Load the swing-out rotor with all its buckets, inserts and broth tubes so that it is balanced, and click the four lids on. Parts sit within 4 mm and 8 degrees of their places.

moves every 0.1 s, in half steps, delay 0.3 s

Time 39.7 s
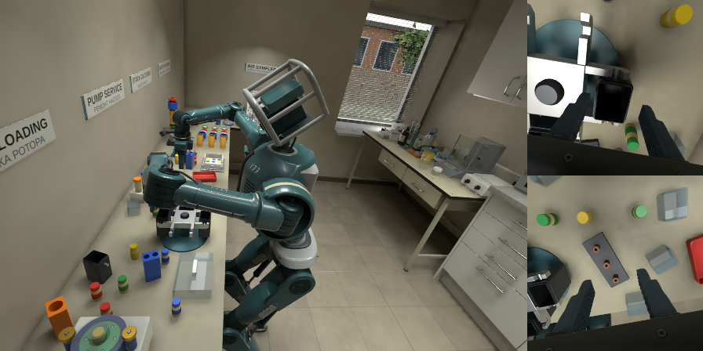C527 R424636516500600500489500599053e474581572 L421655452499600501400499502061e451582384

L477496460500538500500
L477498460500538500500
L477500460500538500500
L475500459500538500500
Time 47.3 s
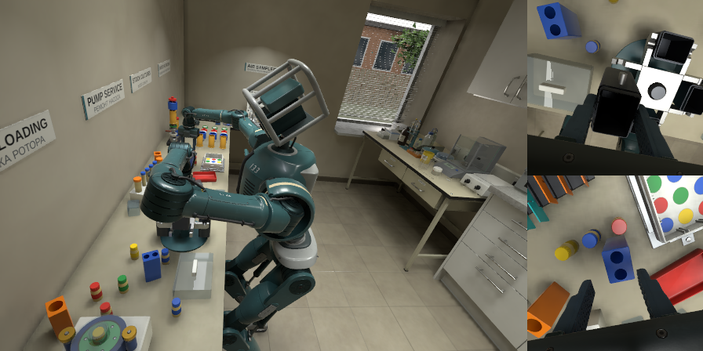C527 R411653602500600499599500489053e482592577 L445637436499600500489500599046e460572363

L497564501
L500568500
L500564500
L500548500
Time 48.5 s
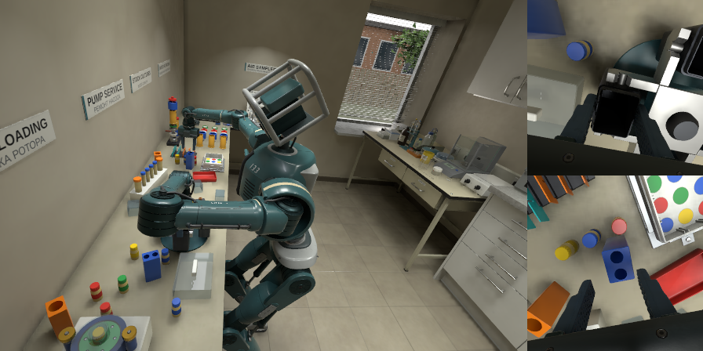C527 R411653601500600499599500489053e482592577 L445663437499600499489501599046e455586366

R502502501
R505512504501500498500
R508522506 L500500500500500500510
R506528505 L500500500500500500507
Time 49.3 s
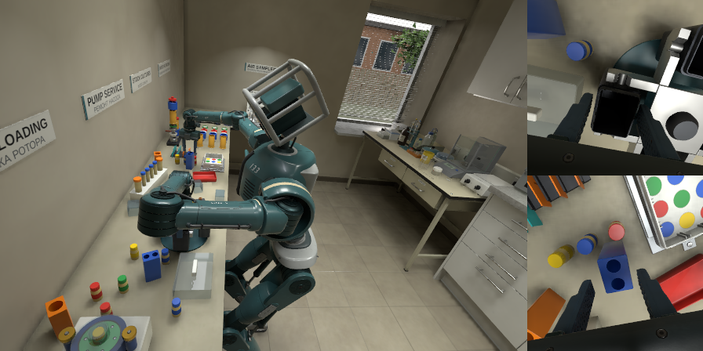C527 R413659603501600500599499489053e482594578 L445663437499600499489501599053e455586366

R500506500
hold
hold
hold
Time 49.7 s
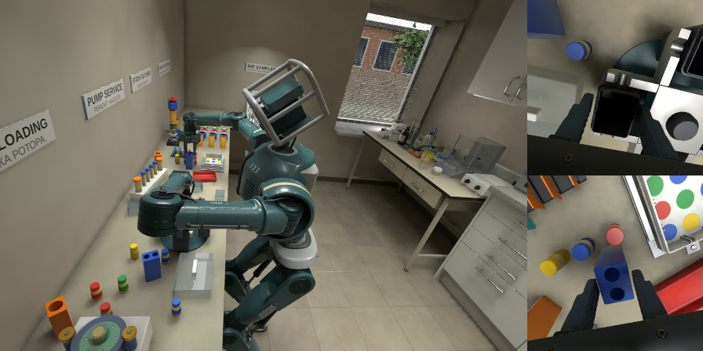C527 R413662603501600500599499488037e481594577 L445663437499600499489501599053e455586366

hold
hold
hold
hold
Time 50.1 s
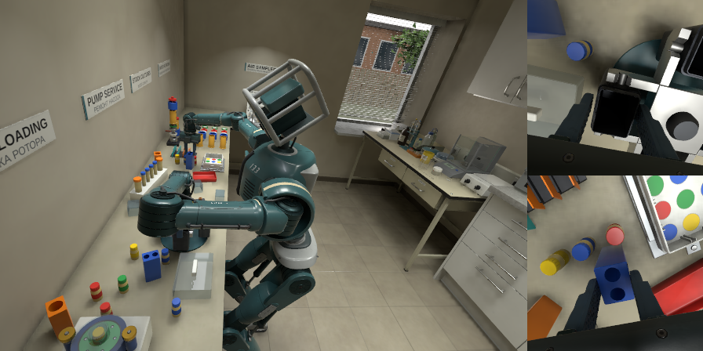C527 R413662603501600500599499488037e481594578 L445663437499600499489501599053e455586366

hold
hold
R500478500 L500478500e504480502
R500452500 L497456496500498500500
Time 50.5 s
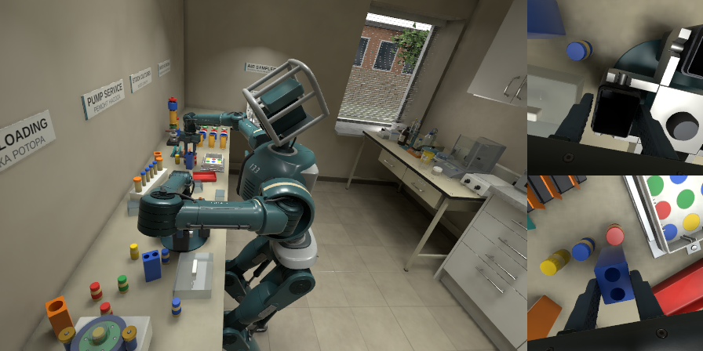C527 R413662603501600500599499488037e481594578 L445663437499600499489501599053e455586366

R500424500e506476501 L483450474500492500500
R501404498e504470500 L465456448500486500511
R501396489502510501500e511474501 L452474428500484500500
R505402476502520501500e514476502 L447490421500482500500
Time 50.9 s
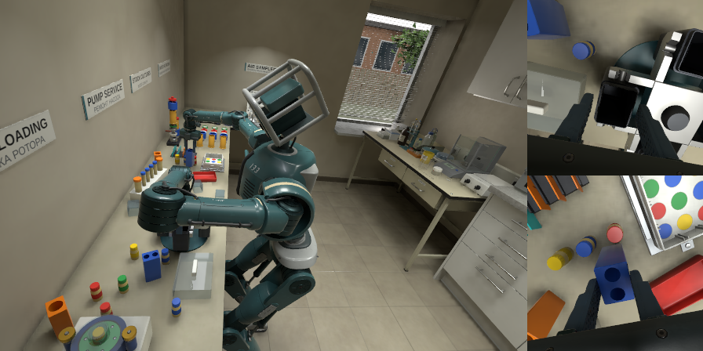C527 R413653603501600500599499488037e483592578 L443655435499600499486501599053e457581363

R512426448500526500500 L446498419500482500500
R517450422498528499500 L444500418500482500500
R521476406497530501500 L444500418500482500500
R522492398497530501500 L444500418500482500500
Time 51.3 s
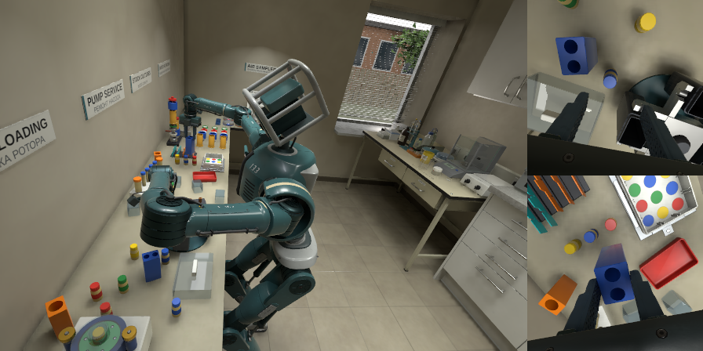C527 R414633597501600500597499476037e486587579 L432652418500600499473501596064e464581351

R523500396498528499500 L444500418500482500500
R525502397498528499500 L444500418500482500500
R525504397498530499500 L444500418500482500500
R523502396498530499500 L444500418500482500500e505502494
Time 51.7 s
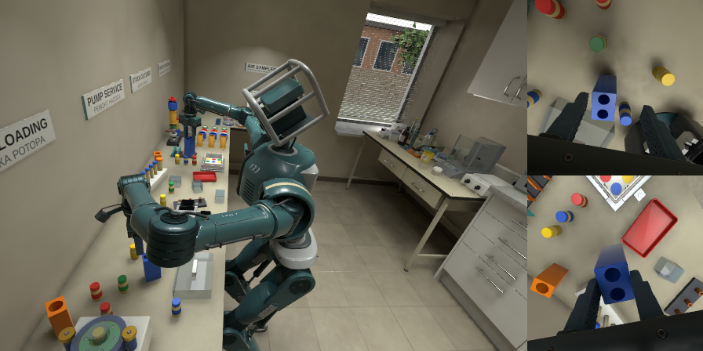C527 R419629575501600500589500455037e492589581 L419652399500600499460501591064e468584344

R523502396497528501500 L443500420501482503500
R523502396497528501500e487484494 L443500420501482503500
R524502398496528498500e480478491 L446500419500482500500
R524500398498528499500e473478487 L445500421500482500500
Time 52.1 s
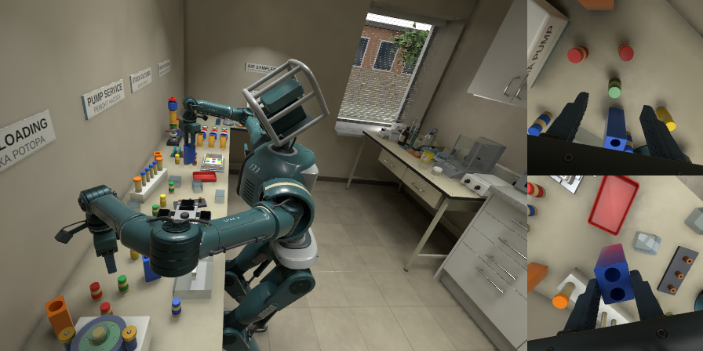C527 R423629553500600501577501436037e491589581 L406652381500600500447500585064e470585342

R524502398498530499500e467474482 L447502426499484502500
R525502397498530499500e460470477 L452502433499486502500
R524500398498530499500e455466470 L464504450499490502500
R523500400498528499500e451462463 L476506471499492502500
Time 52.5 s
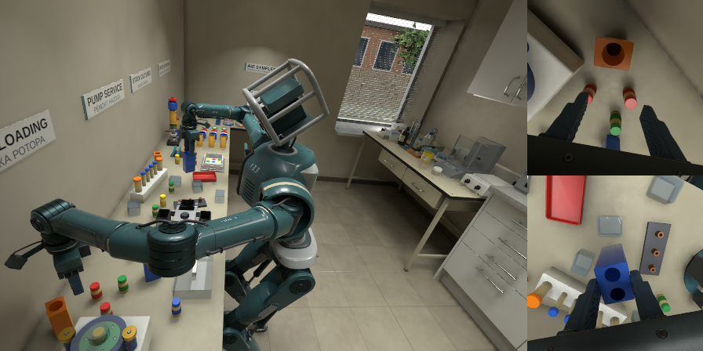C527 R428629530500600500561500421037e486584578 L394652363500600500436500577064e467588345

R523500400498530499500 L489504486
R523500400498530499500
R524500398500530500500
R521502399500528500500e446456432
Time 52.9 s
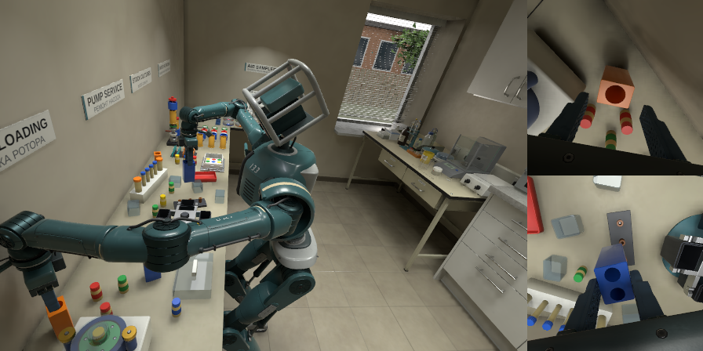C527 R433629508499600500542500409037e475576570 L389653355500600500431500573064e464590348

R521502406500528500500
R517504417500526500500 L500500500
R513508440498518499500
R508510464498512499500
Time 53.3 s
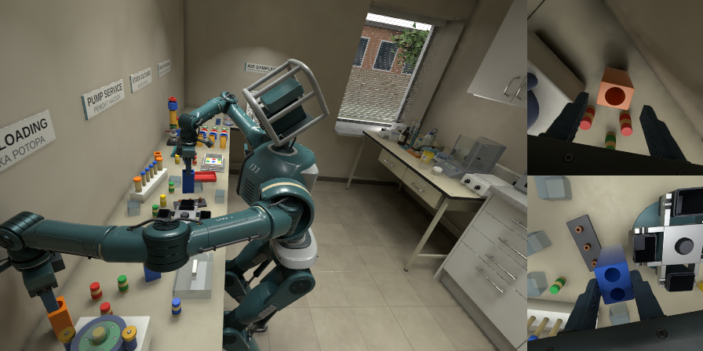C527 R438630485499600501522501402037e463567556 L389653355500600500431500573064e464590348

R503506484
R500502496500502500500
hold
hold
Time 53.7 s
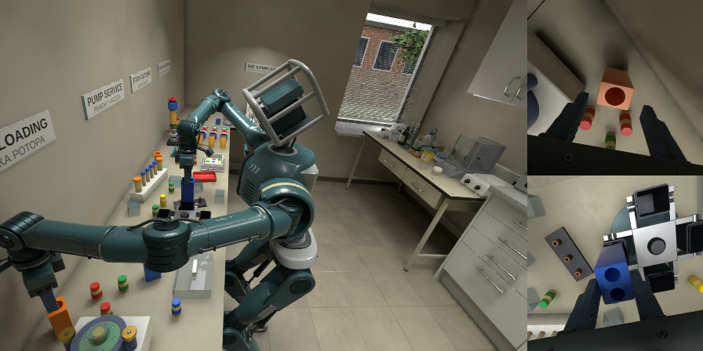C527 R440631476500600500512500401037e458564548 L389653355500600500431500573064e464590348

R500508500
R498514499
R498516499
R500516500
R502526501
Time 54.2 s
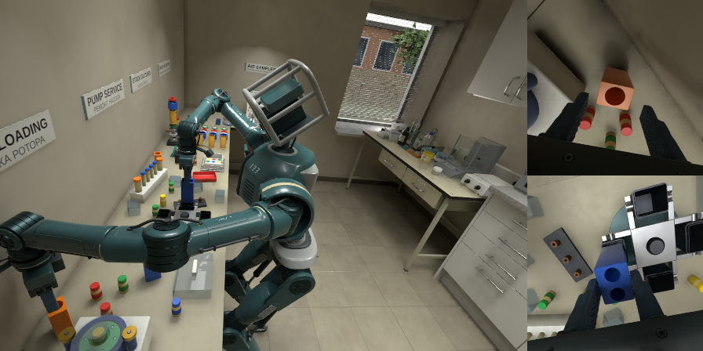C527 R440633476500600500511500401037e457565548 L389653355500600500431500573064e464590348

R500538500
R500552500e487516494
R500562500e484520492
R500562500e484524492
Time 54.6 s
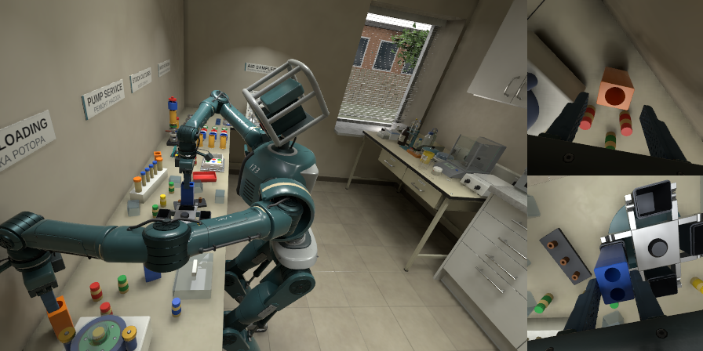C527 R440638476499600500512500401037e456568547 L389653355500600500431500573064e464590348

R499558502e486524493
R500542500e489518495
R500524500e493510497
R500510500
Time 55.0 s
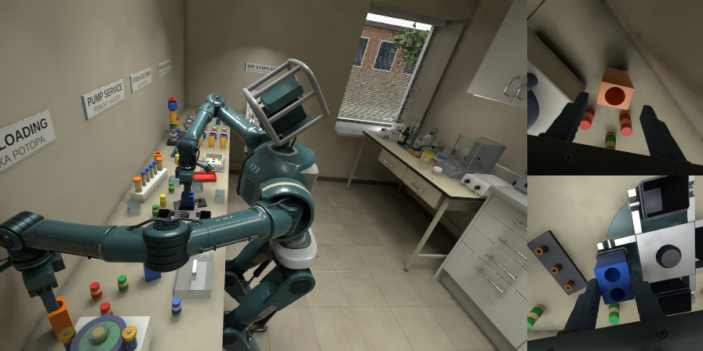C527 R439652476499600500511500401037e452573545 L389653355500600500431500573064e464590348

hold
hold
hold
L499514502
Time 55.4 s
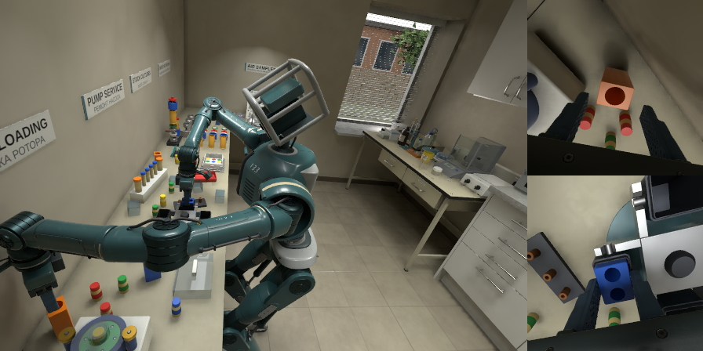C527 R439656476499600500512500401037e451574545 L389653355500600500431500573064e464590348

R500502500500500500510 L501530503501500498500
R500502500500500500507 L501536503499500497500
L501532503
L501528503
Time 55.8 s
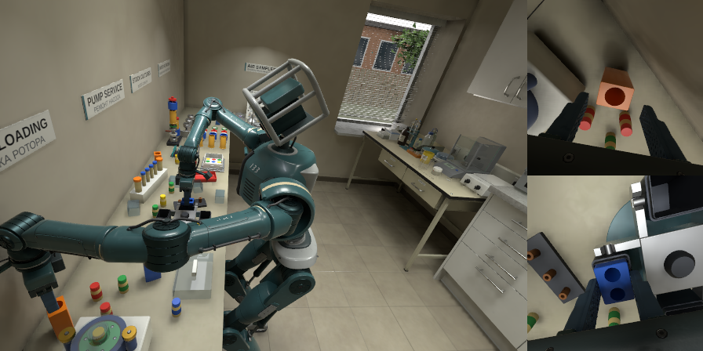C527 R439656476499600500511500401037e451574545 L389655355500600500431500573064e463592349

L502524501500502500480
L500514500
L500506500
hold
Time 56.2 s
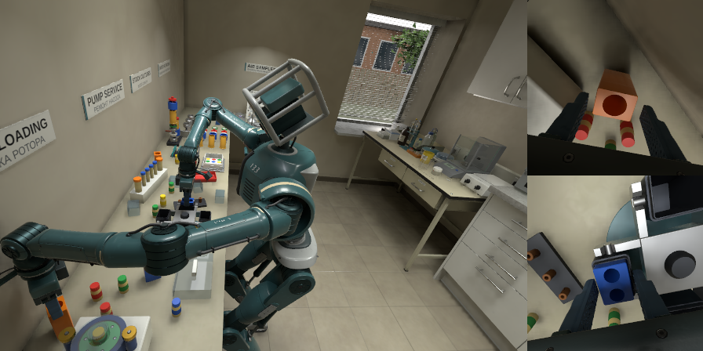C527 R439657476499600500512500401044e451574545 L389662356501600500432501573064e463595349

hold
hold
hold
R500482500 L500476500
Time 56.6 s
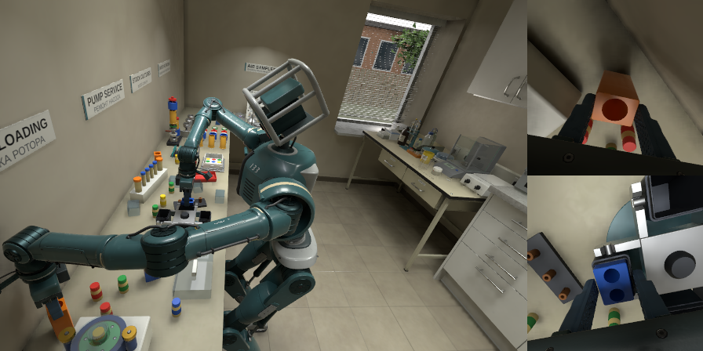C527 R439657476499600500512500401044e451574545 L389663356501600499432501573048e463595349

R499460502 L500450500
R500440504 L500420500
R499428511 L501402503500502500500
R498426528 L504394506500508500500
R497434543 L511398514500518500500
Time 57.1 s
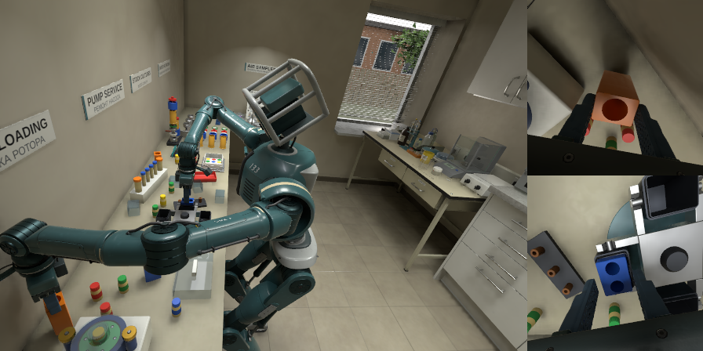C527 R439649476499600500512500401044e453571546 L389653356501600499432501573048e463590349

R498456556498500499500 L528410535500524500500
R498480561e544508552 L545430555500526500500
R499498548501500498500 L557458571500528500500
R500506529 L563482581501526498500e528478478
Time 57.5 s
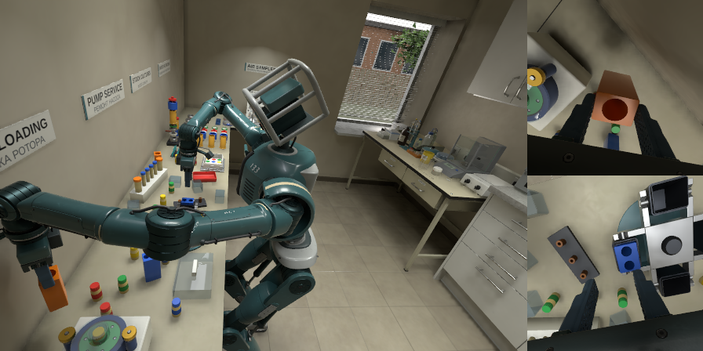C527 R439635485499600499511499401044e462568556 L392631360500600499441501581048e466580348

R498508513 L564498584501526498500e520482485
L563502586500526500500
R500500500 L564500584500526500500
L565500586501528498500
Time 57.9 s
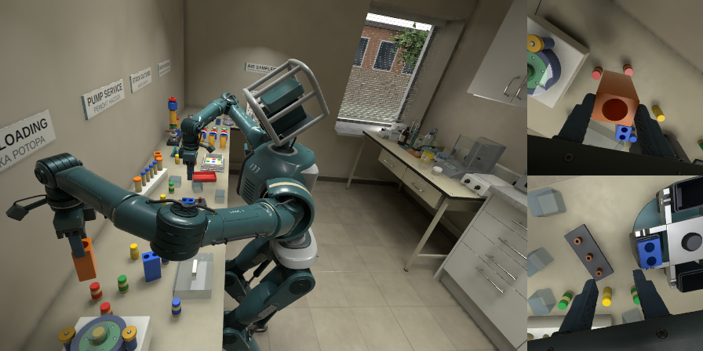C527 R439635493500600500511500401044e467570562 L405626377500600499459501591048e472575343

L565500586501528498500
L565500586503526499500
L566502585503526499500e491484520
L564500584500526500500
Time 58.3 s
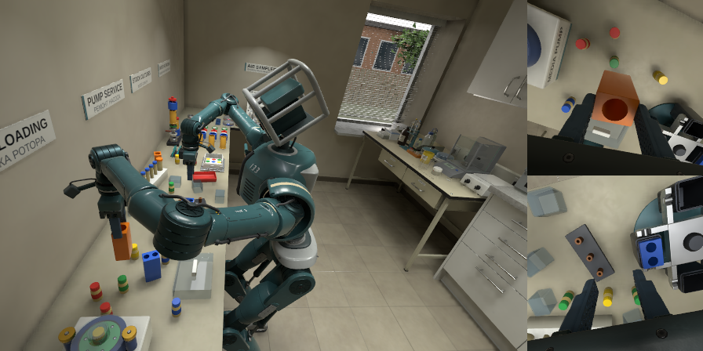C527 R439635493500600500511500401044e467570562 L420625396500600499479501598048e473573343

L563500586500526500500
L562500583500526500500
L560502579501526498500
L556502573501524498500
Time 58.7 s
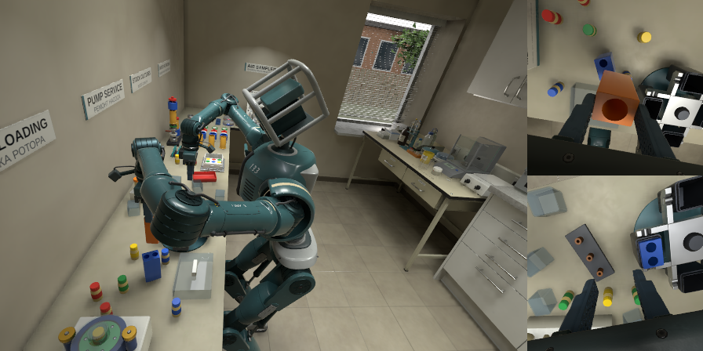C527 R439635493500600500511500401044e467571562 L434626415500600499499501600048e470570348

L540504555500518500500
L526506534500512500500
L513506515
hold
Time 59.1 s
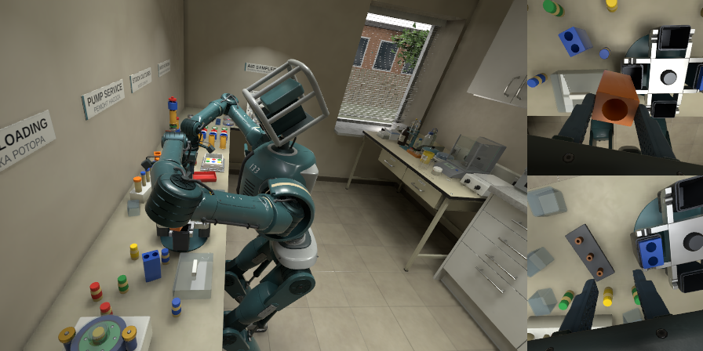C527 R439635493500600500511500401044e467571562 L446626430500600499517501599048e465568357

hold
hold
hold
B499497503
L500498500 B497492507
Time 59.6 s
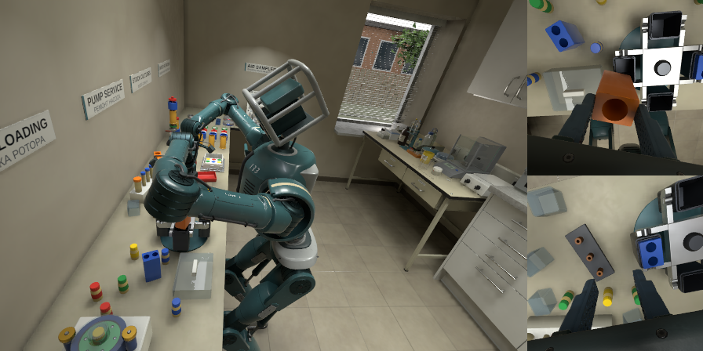C527 R439635493500600500511500401044e467571562 L448627432500600500519500598048e464568359

Le503492499 B495486512
B493481516
B492476520
B491472524
B490469527
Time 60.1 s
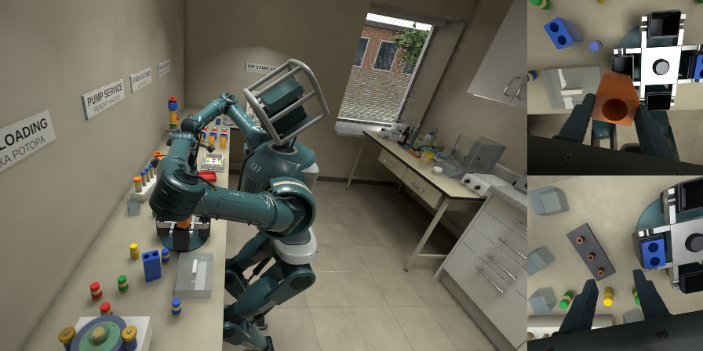C527 R439635494500600500514500401044e464570565 L449627434500600500516500599048e469567362

B489467529
B488465531
B488464532
B489465531
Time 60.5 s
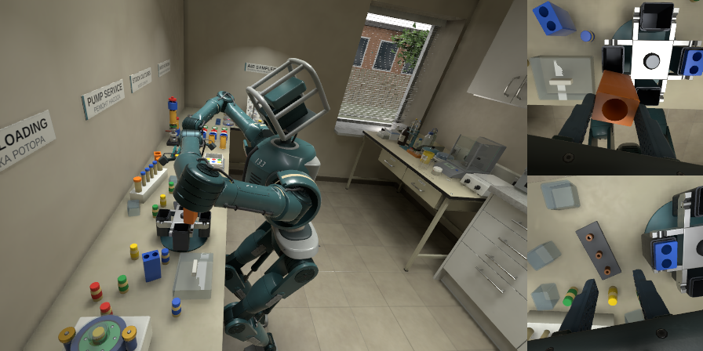C527 R438635500500600500522500402044e458570573 L454627441500600500509500600048e479567371

B489466529
B490468528
B490471526
B491475522
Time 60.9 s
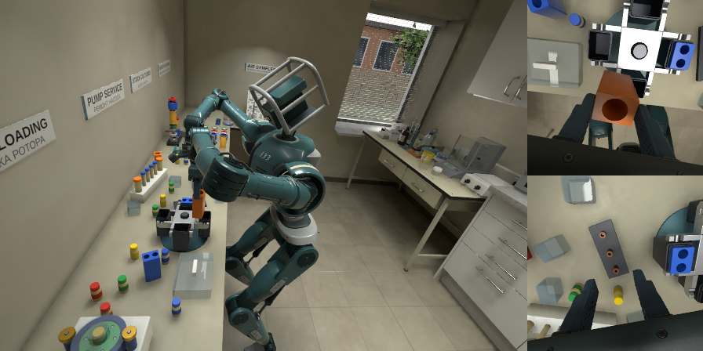C527 R438635507500600500531500405044e450570582 L458627450500600500499500600048e490567383

B493479519
B495484514
B496489510
B498494505
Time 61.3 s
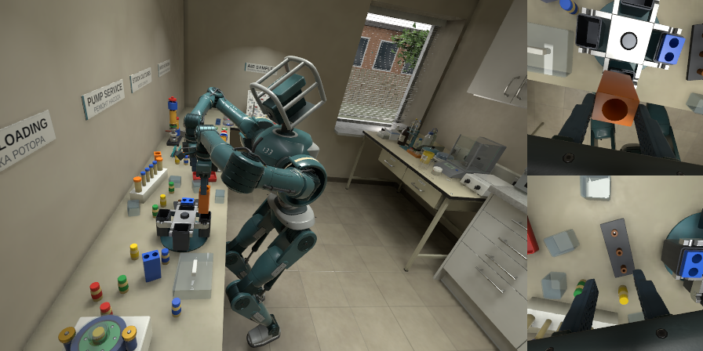C527 R436635513500600500538500408044e444570587 L462627457500600500491500600048e498567392

hold
hold
hold
hold
